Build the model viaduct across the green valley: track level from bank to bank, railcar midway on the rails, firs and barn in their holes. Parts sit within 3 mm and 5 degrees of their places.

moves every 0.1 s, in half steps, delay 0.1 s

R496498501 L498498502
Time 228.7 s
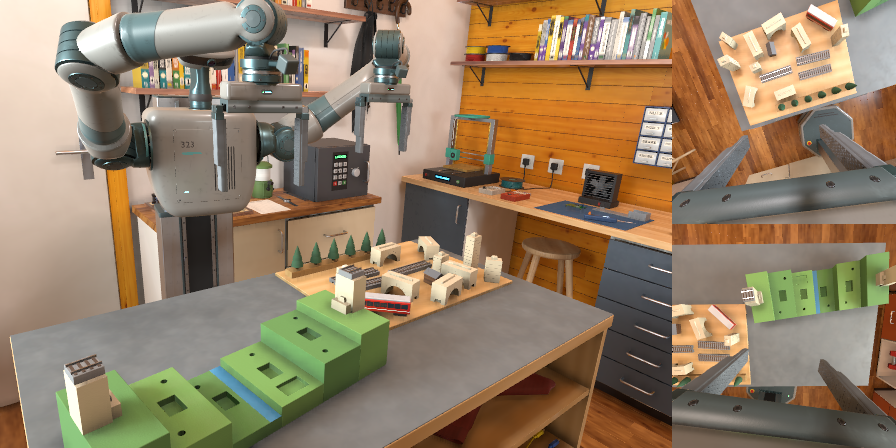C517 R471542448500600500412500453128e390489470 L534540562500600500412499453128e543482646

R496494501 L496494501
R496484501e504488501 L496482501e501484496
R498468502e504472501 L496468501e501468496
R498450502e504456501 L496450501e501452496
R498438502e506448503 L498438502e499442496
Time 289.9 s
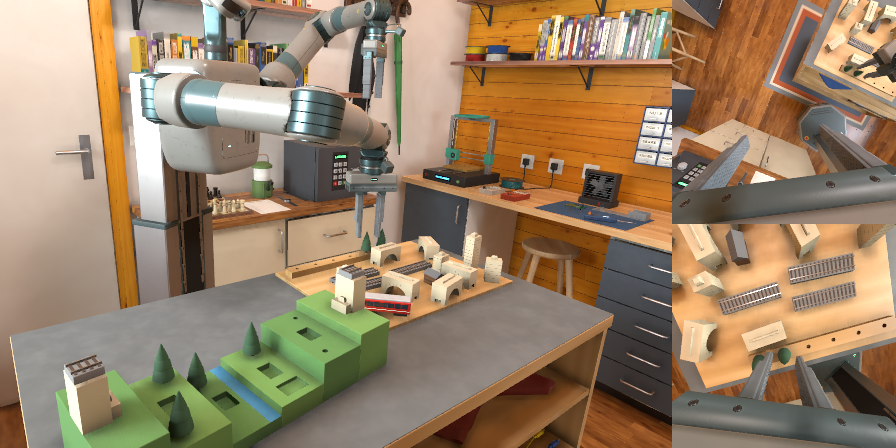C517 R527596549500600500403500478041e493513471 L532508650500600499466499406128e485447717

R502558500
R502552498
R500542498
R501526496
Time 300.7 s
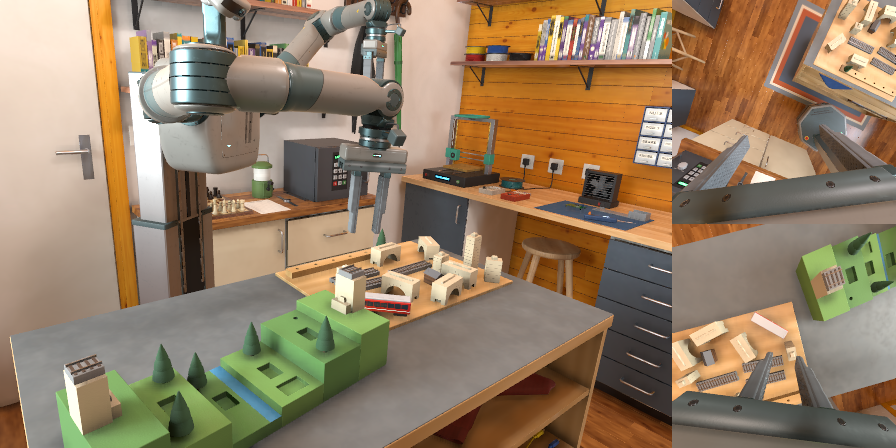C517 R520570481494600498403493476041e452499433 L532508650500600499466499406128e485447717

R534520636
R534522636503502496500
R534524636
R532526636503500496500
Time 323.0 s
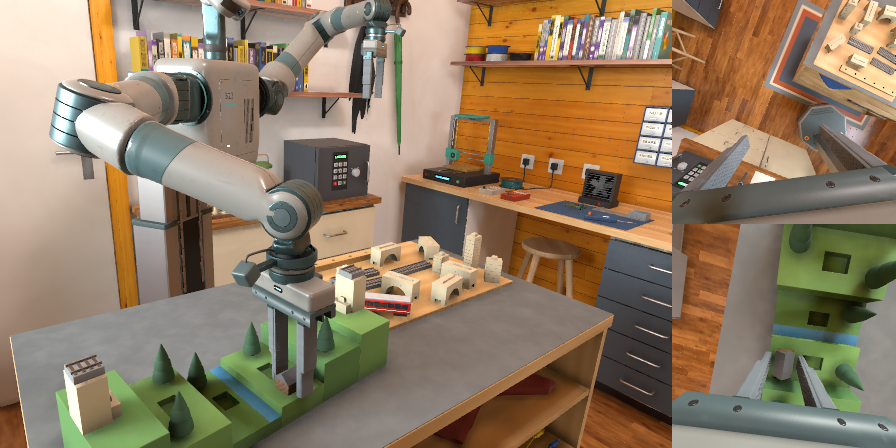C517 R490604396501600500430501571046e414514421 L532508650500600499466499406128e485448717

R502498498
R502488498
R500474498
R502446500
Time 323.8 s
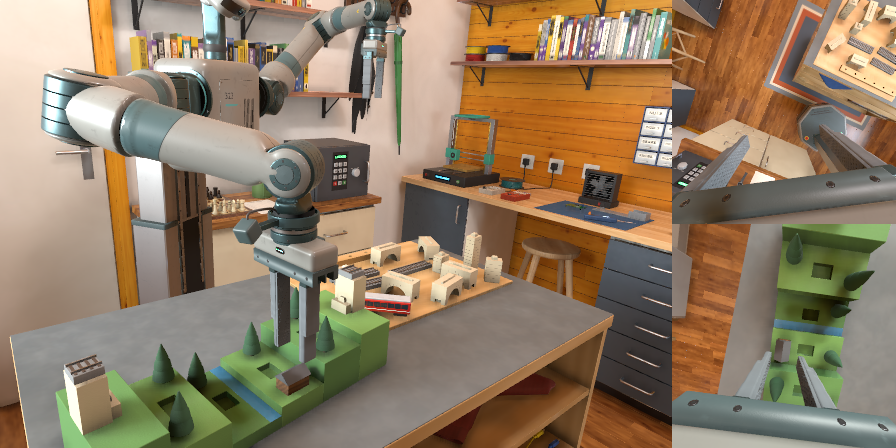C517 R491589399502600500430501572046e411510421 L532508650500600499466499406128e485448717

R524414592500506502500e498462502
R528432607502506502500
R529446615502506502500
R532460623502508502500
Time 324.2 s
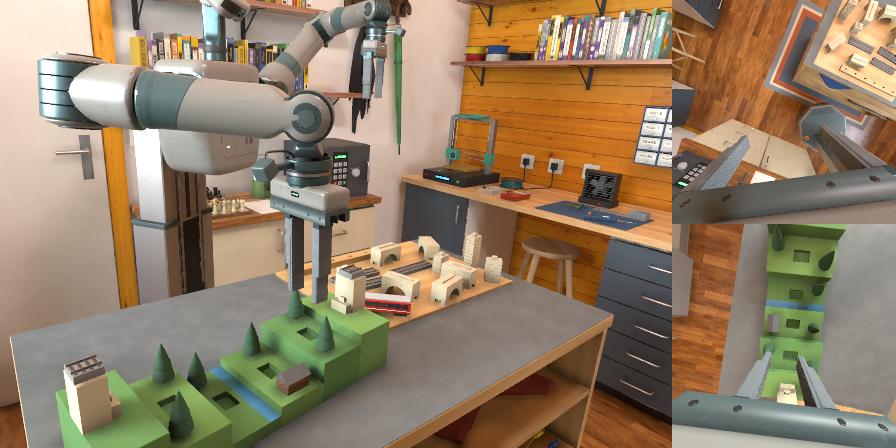C517 R495574415501600499433501574046e410504421 L532508650500600499466499406128e485448717

R531474627502508502500
R533486630502508500500
R533498630502508500500e555480510
R533508630502508500500e561486510
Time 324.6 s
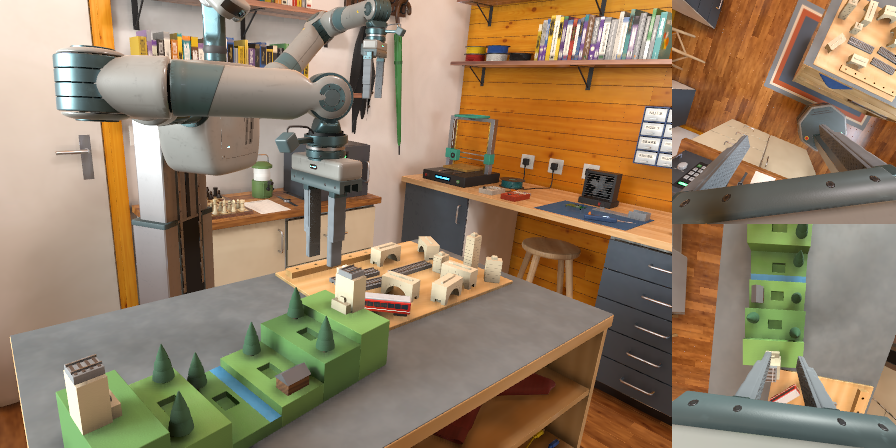C517 R500569436501600499436501577046e415502421 L532508650500600499466499406128e485448717

R533518630502508502500e571488514
R533528630504508501500e576498516
R531538625504508501500e582498521
R530550619502508500500
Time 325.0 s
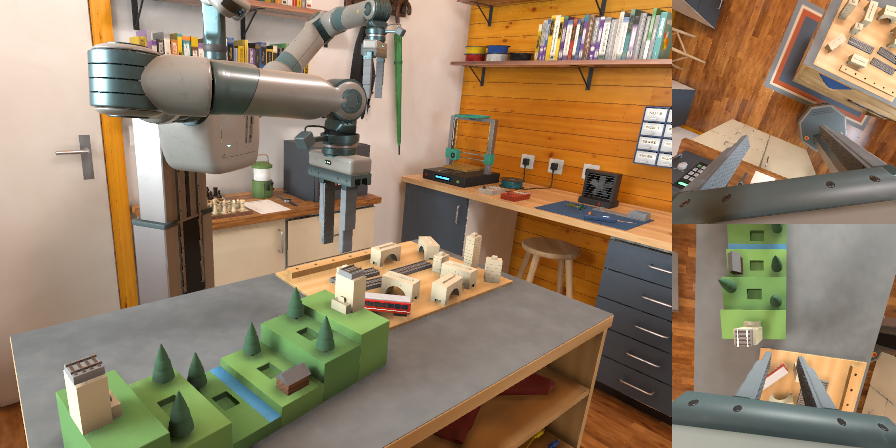C517 R506572459500600499440501580046e426500423 L532508650500600499466499406128e485447717

R527562611502508500500
R522570590
R518570563502504500500
R509560536
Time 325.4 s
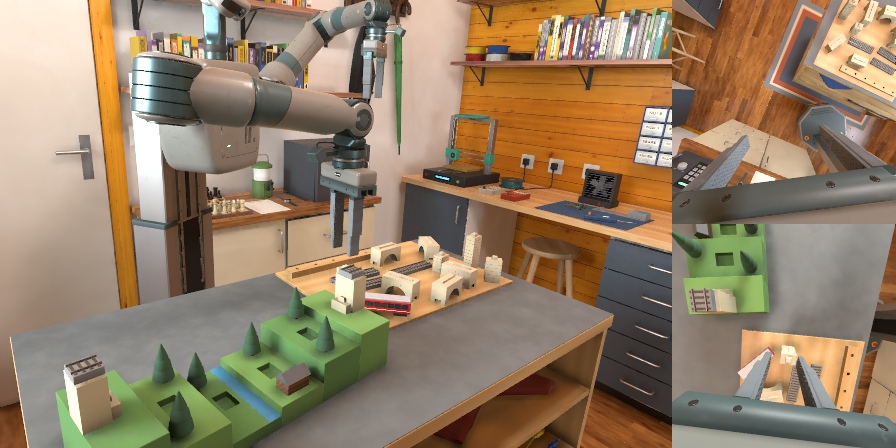C517 R510580475500600499443500582046e440503427 L532508650500600499466499406128e485448717

R506546515
hold
R502514498
hold
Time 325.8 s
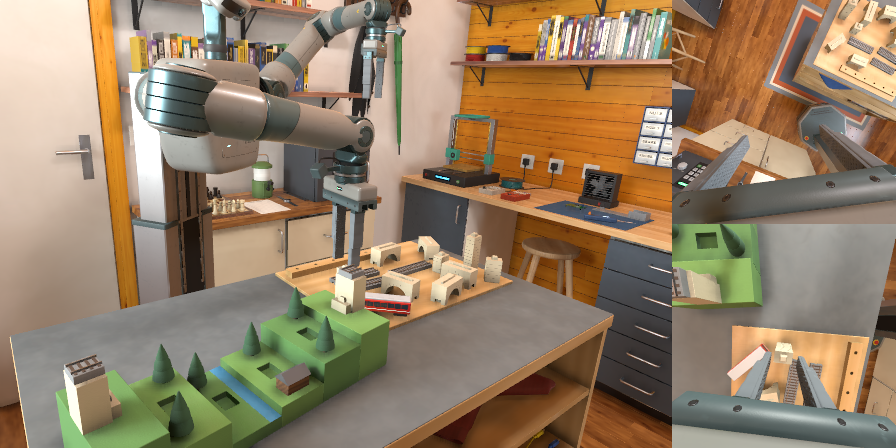C517 R511588480500600500444500583046e444507429 L532508650500600499466499406128e485447717

hold
hold
R505518497
R505532495500500498500
R505548495
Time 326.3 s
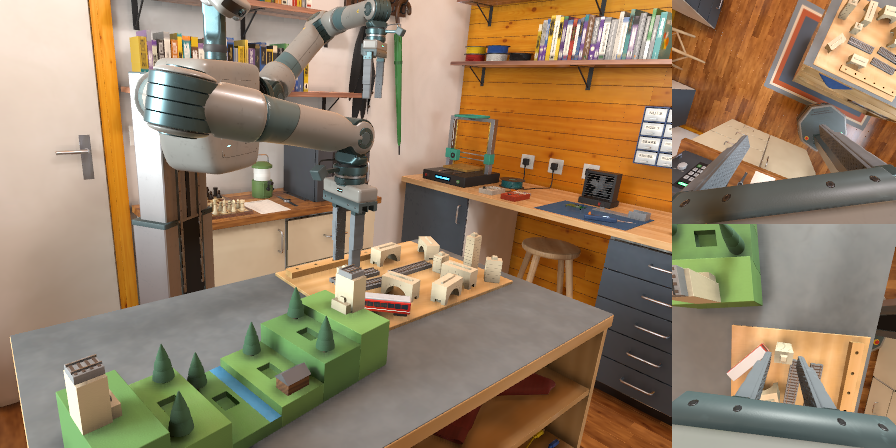C517 R511589480500600500444500583046e444507429 L532508650500600499466499406128e485447717

R503554496
R503552496500500500500e515512506
R502542498e513508506
R502526498
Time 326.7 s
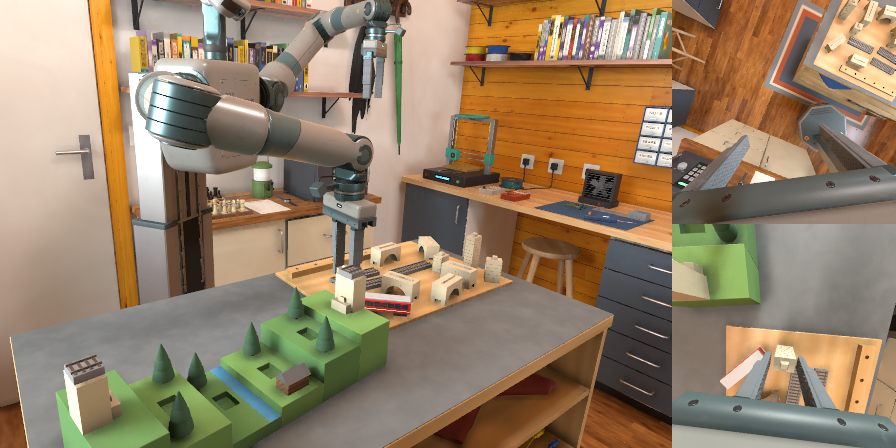C517 R511598480500600500444500583046e445511429 L532508650500600499466499406128e485448717

hold
R500506498
hold
hold
R503502496500500500460
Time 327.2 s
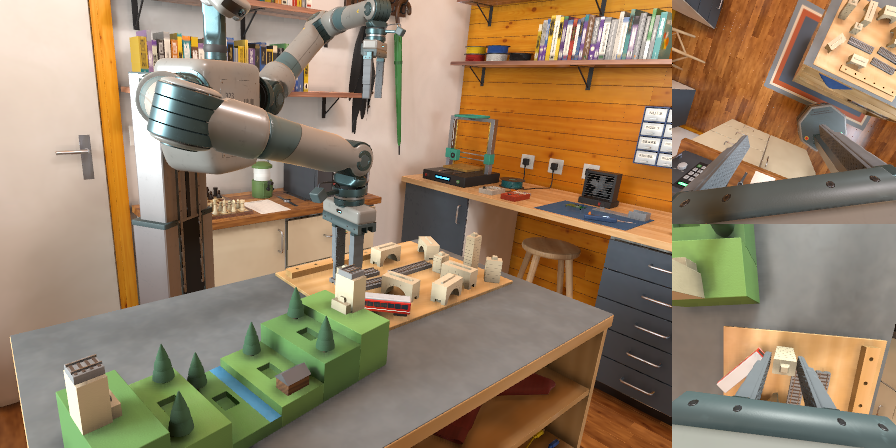C517 R511600480501600500444500583046e445512429 L532508650500600499466499406128e485448717

R503502496500500500460
R503502496500500500465
hold
R500496498
R500482498
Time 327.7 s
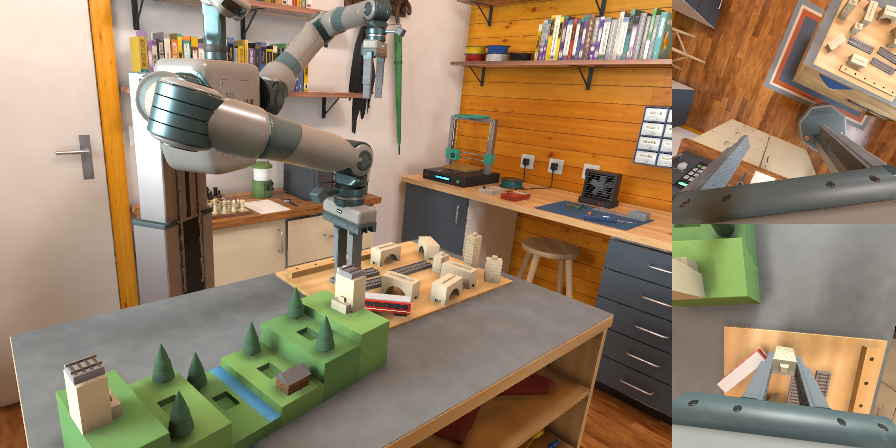C517 R511600480501600500444501583035e445512429 L532508650500600499466499406128e485448717

R497458492
R495430481
R489410462500498500500
R480400441500496502500
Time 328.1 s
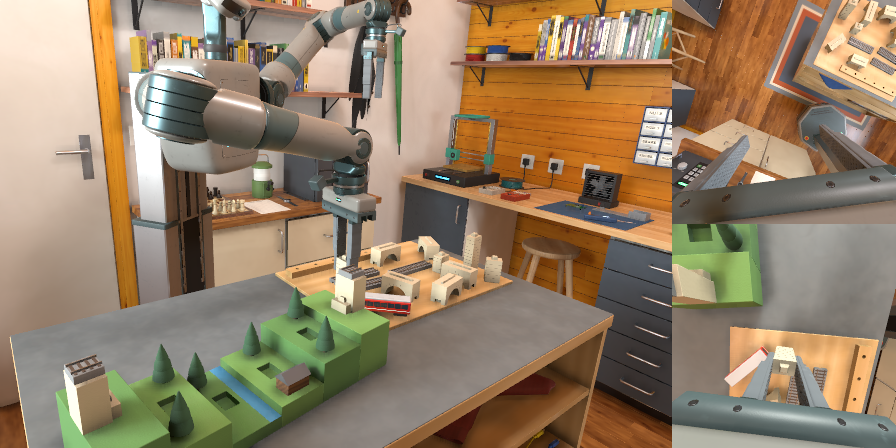C517 R511591478501600500444501583035e443509428 L532508650500600499466499406128e485448717

R470402421500494502500
R465412404500494502500e422458477
R460424392500492500500e416468478
R457438385500492500500e418474483
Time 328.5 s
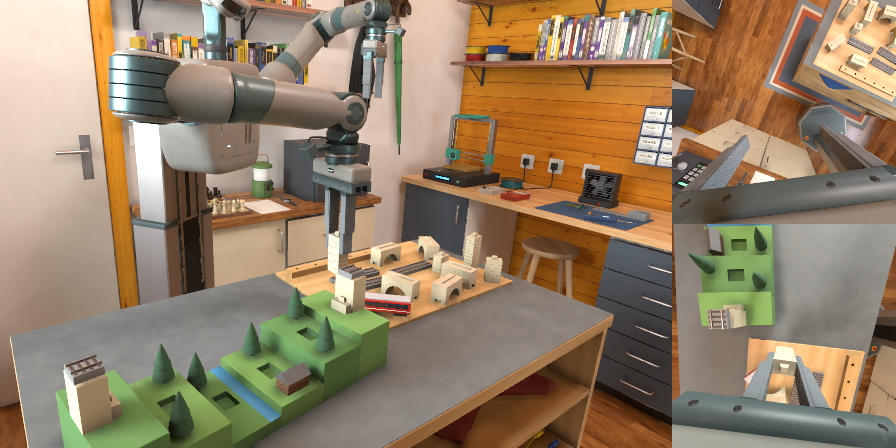C517 R505575466501600500441501581035e432502425 L532508650500600499466499406128e485448717

R454450381500492502500
R452462376500492502500
R453472372500492502500
R451480370500490500500
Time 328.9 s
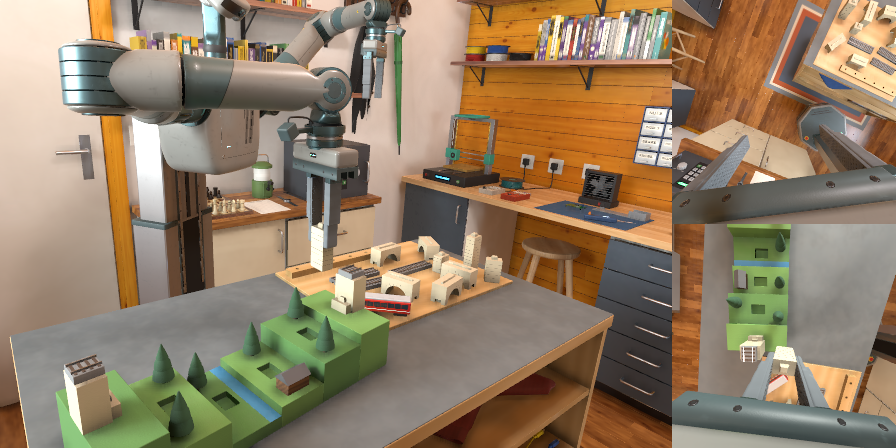C517 R499567448501600500438500578035e418500422 L532508650500600499466499406128e485448717

R451490370500490500500
R451498372500490500500
R454518377498492502500e452508497
R457542383498492502500e458512498
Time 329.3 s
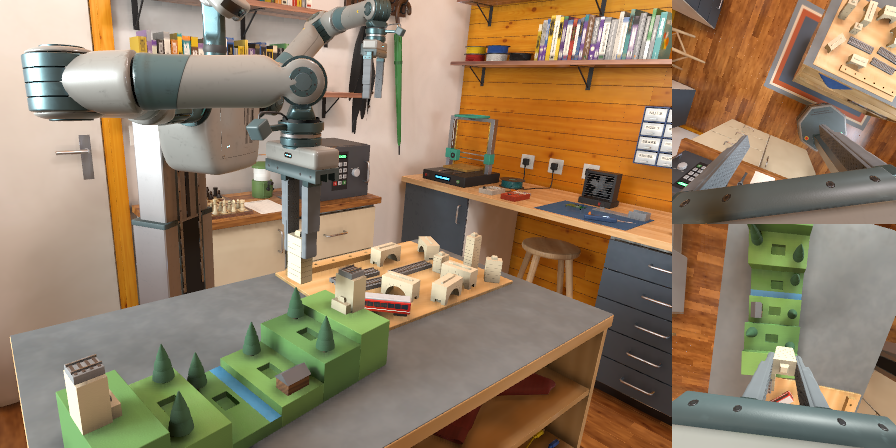C517 R489564425501600501433500574035e406502421 L532508650500600499466499406128e485448717

R463570398e466516499
R469596415498494500500e470520500
R476606436
R486602458
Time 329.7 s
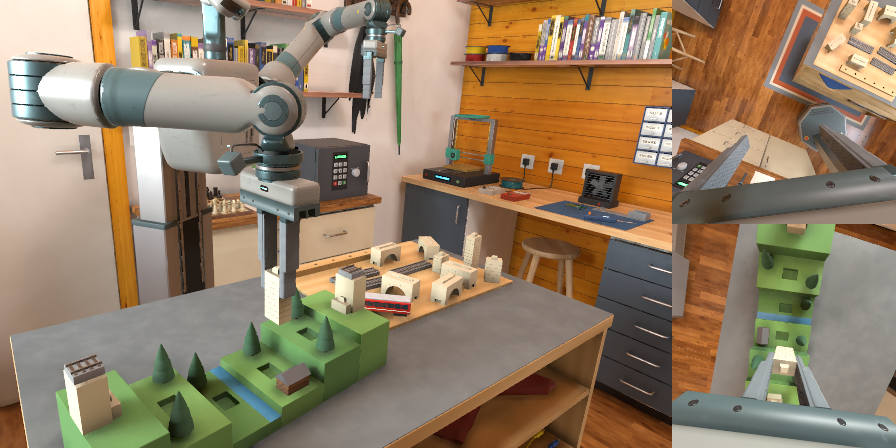C517 R482575408500600500430500572035e400505420 L532508650500600499466499406128e485448717

R493586475
R498564488
R501542494
hold
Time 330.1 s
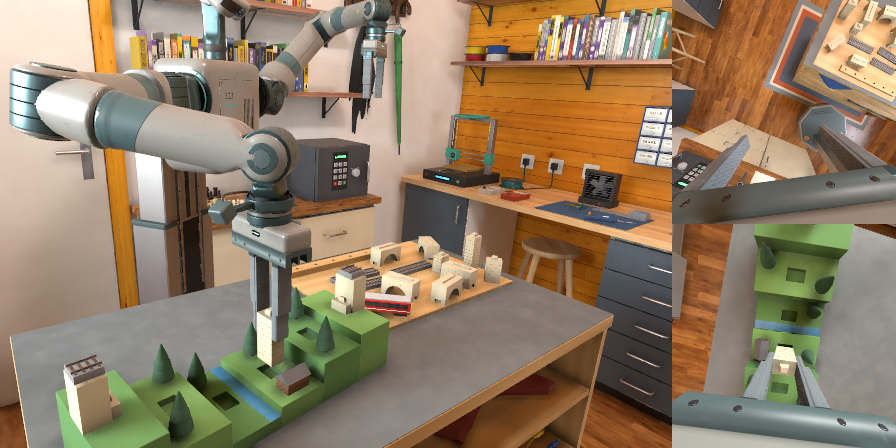C517 R481589404500600500430500571035e400508420 L532508650500600499466499406128e485448717

hold
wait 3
R501504496
R501508496
R501512496
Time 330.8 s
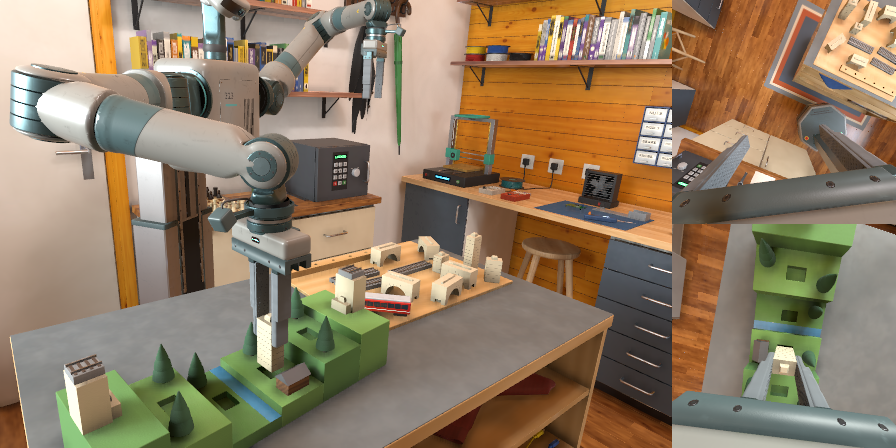C517 R481590404500600500430500571035e400509420 L532508650500600499466499406128e485448717

R500514498502500500500
R500514498
R500514498
R502516498
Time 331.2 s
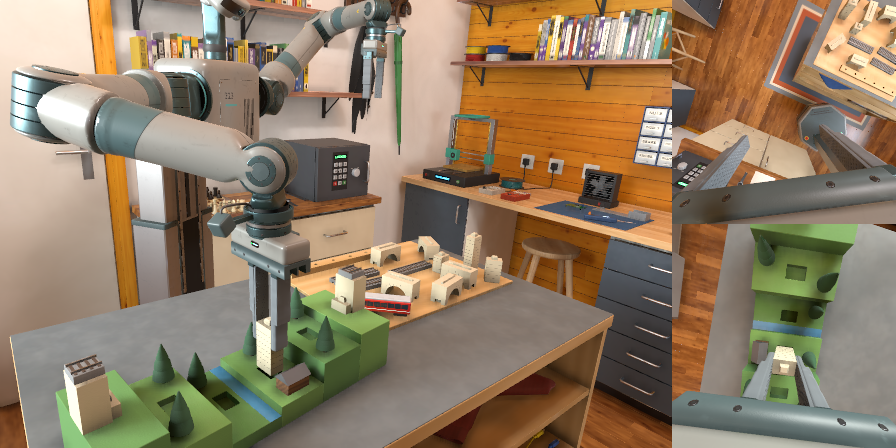C517 R481592404500600500430500571035e400509420 L532508650500600499466499406128e485448717

R502516498
R503516496
R503516496
R501516496
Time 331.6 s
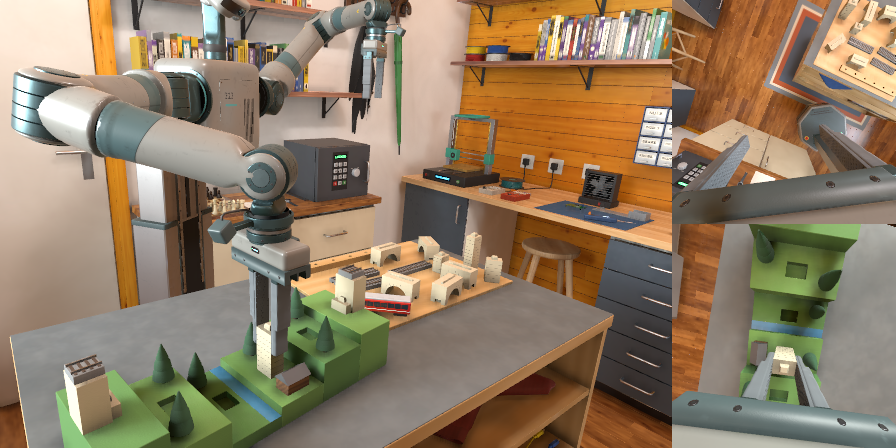C517 R481594405500600500430500571035e400510420 L532508650500600499466499406128e485448717

hold
hold
hold
R501506496500500500512
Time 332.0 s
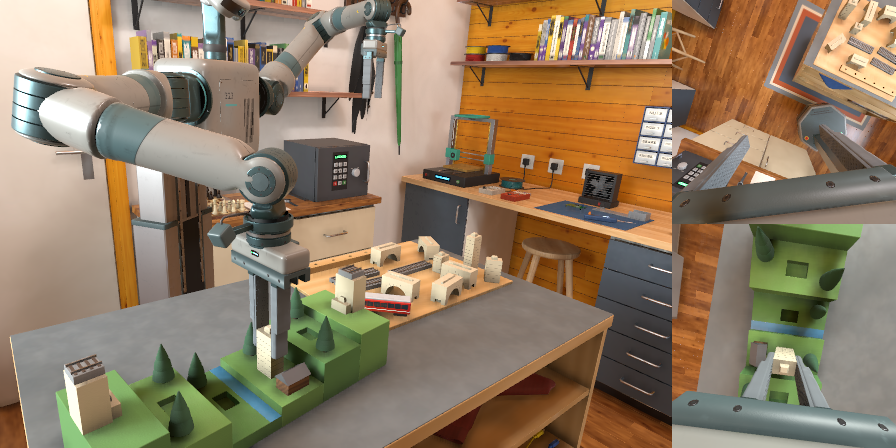C517 R481595405500600500430500571035e400510420 L532508651500600499466499406128e485448717

R501504496
R502502498
R502498498
R502488498
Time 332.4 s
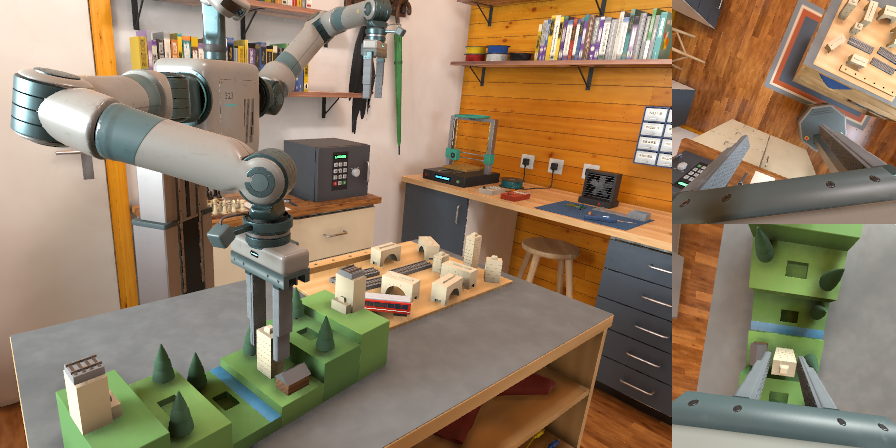C517 R480595404500600500430500571047e400510420 L532508650500600499466499406128e485448717

R504472499
R509446507
R519424521
R536414545
